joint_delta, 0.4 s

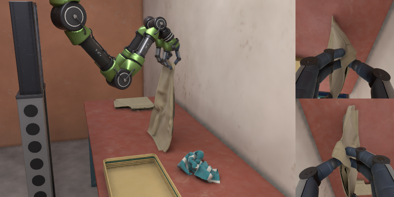R joints -21 33 109 -15 -102 -161, 608 -42 1249, 5 5 -100, -100 8 -4, 0, tips 0 -6 142, 12 8 145, -12 9 145. L joints -15 32 112 -12 -102 -164, 613 99 1250, 4 -6 -100, 99 12 4, 0, tips 0 6 142, 12 -8 145, -12 -8 145. Torso joints 774. Base. Camera 63 -1580 1539, 25 93 -28, 97 -26 0

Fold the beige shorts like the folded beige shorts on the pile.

R501499500500500500500t500516492i500488495m500487494 L500500499500500500501t500486493i500513494m500514494 T544 B500500500
